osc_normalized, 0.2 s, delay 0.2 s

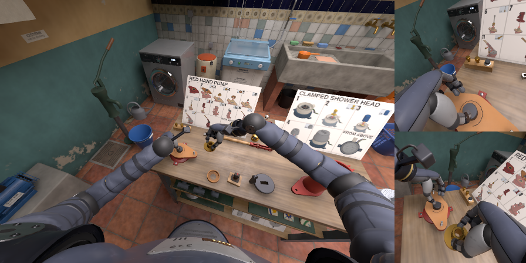R 479 -27 147, -24 31 -92, 79 61 0, 11, tips 15 28 124, 15 64 125, 6 45 62, -10 43 56, -22 42 51. L 507 145 81, 21 -26 -94, -81 -59 -2, 38, tips 15 -20 124, 24 -73 125, 7 -73 125, -10 -40 66, -21 -39 60. Base. Head 5 50. Camera 127 4 647, 64 5 -76, 8 -100 0

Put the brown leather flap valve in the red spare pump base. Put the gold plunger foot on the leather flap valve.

[0.033, 0.266, -0.049, 0.000, 0.000, 0.000, 1.00, 0.000, 0.000, 0.000, 0.000, 0.000, 0.000, 0.000, 0.000, 0.000, 0.000, 0.000, 0.000, 0.000, 0.000, 0.000, 0.136, 0.147, 0.045, -0.024, -0.053, -0.233, 0.42, 0.000, -0.007, 0.000, 0.000, 0.007, 0.000, 0.000, 0.007, 0.000, 0.000, 0.000, 0.000, 0.000, 0.000, 0.000, 0.000, 0.000, 0.000, 0.000, 0.000]
